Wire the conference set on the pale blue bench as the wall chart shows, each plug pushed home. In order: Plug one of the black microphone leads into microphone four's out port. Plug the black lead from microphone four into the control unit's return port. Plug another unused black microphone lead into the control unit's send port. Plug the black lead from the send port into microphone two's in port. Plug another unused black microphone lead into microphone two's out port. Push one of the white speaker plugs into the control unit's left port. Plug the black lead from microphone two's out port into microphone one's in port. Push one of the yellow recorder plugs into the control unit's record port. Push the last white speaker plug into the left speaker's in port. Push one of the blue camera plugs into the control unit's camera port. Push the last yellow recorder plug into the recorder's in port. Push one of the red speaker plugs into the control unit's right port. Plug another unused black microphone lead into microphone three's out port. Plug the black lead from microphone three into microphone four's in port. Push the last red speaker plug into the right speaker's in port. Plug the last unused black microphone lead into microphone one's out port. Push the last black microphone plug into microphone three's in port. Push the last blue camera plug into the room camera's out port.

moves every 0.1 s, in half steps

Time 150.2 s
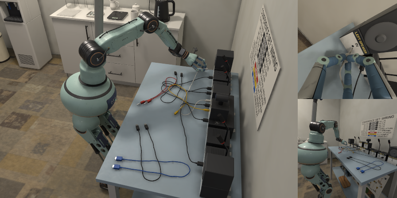C539 R599743644584551480504457410006t500488645i506503642m488509646e499649617

Rt499512493
Rt499512493
Rt499512493
Rt499512493
Rt499512493
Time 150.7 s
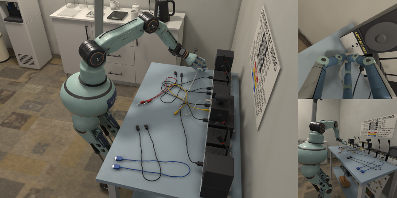C539 R599743644584551480504457410006t500488645i506503642m488509646e499649617

Rt499512493
Rt499512493
Rt499512494i500501501
Rt499512494
hold
hold
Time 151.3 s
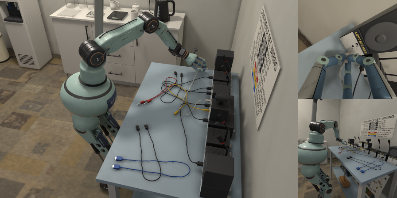C539 R599743644584551480504457410007t500487645i506504643m488509646e499649617

Rt499512493i499499499
Rt499512493
Rt499512493
Rt499512494
hold
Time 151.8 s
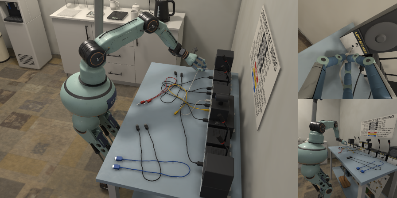C539 R599743644584551480504457410007t500488645i506503643m488509646e499649617

hold
Rt499512494
Rt499512494
Rt499512494
Rt499512494
Rt499512494
Rt499512494
Rt499512494
Rt499512494
Rt499512494
Rt499512494
Rt499512494
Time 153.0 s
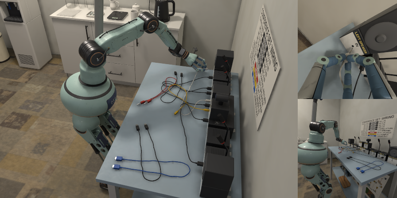C539 R599743644584551480504457410007t500487645i506503643m488509646e499649617

R503500500500502500500t499512494
R507502503500506500500t499512494
R510504503499510498500t499512494
R512504503499510498500t499512494
R511504502499508498500t499512494
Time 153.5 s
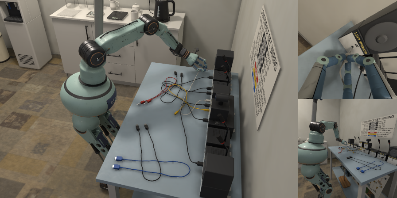C539 R601743644583550475499457410007t500487645i506503643m489509646e499653619

R510500500t499512494
R510500497t499512494
R512500496t499512494
R512500496t499512494
R510500497t499512494m512484490
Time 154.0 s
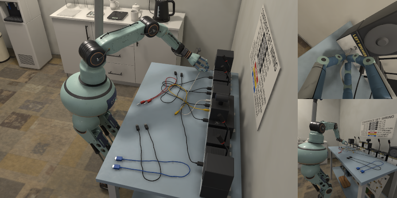C539 R604743644583550473497457410007t500487645i506503643m489509646e500656618

R510500497t499509495i496498497m510488492
R510500497t499507497i501501501m507489495
R512500499t499508496i499500499m509488493
R513500498t499511495i496498498m512486491
Rt499513493i493496495m514485489
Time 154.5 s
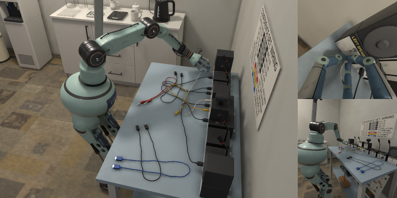C539 R606743643582550473497457410006t500487645i505503642m488509646e501658618

R506500498t499514492i492495494m516483487
Rt499516491i490494493m518482486
Rt499516491
Rt499518489i488493491m521481483
Rt499520488i486492490m523480481
Rt499520488i486491489m523480480
R507500500t499520488
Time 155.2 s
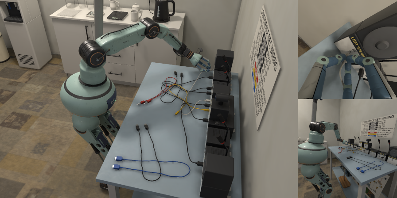C539 R607743643583550473497457410005t500488645i504502641m489508645e501658618

R510500497t499520488
R514500495t499520487
R517502496t499520488
R521502495t499520488i487491490m524480480
R523502494t499520488
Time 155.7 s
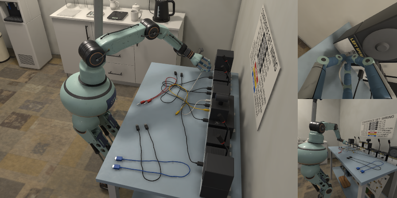C539 R608743643583550473497457410004t500488644i503502640m488508645e501659617

R525502494t500519489i485491488m526484481
R521502495
hold
hold
hold
hold
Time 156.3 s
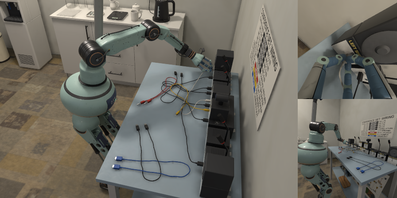C539 R610743642583550473497457410004t500488644i503502640m489509645e502661617

hold
R503502498
R497502500t500514492i489493491m519486486
Rt500505497i496498497m507495496
Rt500499500i500501500m499500500
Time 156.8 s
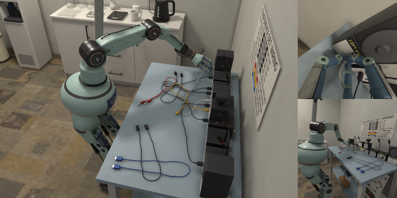C539 R610743642583550473497457410005t500487645i504502641m488510646e502660617

Rt500497500i502502500m497501500
Rt500495500i504503500m496502500
Rt500492501i511506503m494501500
R498500501i512506505m494501501
Ri511505505m496500501
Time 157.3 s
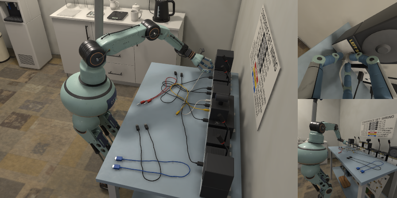C539 R610743642583550474497457410023t500479646i514508644m482511646e502660617

Rt500496501i508505503m496501501
R496498501i506503502
R487494502t500495501i506504501m495502500
R479488505
R475484506i503502500
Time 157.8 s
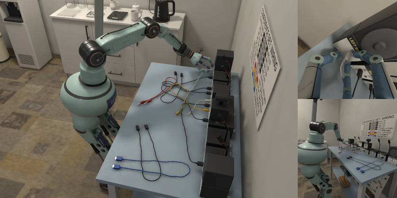C539 R606742643583550474497457410037t500473647i522513647m477513647e501657617

R483490504i502501500m499501500
R494496502
hold
hold
R487494492t500496500i503502500m497502500
R473488483501502502500
